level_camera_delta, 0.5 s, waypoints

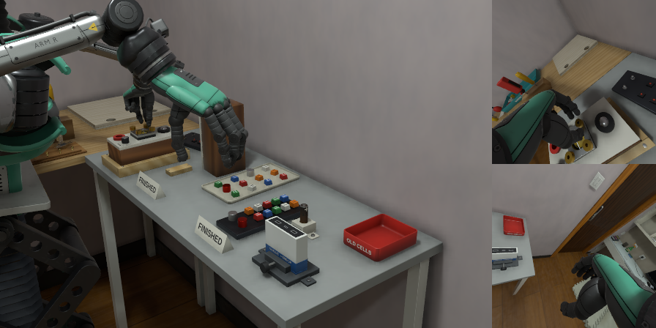R -67 302 766, 1 100 -1, 98 -1 -19, 60, tips 15 9 124, 21 84 125, 4 84 125, -12 85 122, -27 87 109. L -320 520 1613, 0 100 0, 52 0 -86, 24, tips 15 -27 125, 24 -66 126, 6 -67 125, -10 -40 66, -22 -40 59. Base. Camera 645, -1 39 92, 100 3 0

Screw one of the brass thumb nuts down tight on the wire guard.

R500499499500500500501t500499500i500500500m500500500r500500500l500500500 L500510500500500500493t500494500i500506500m500505500r500501500l500500499 B500500500
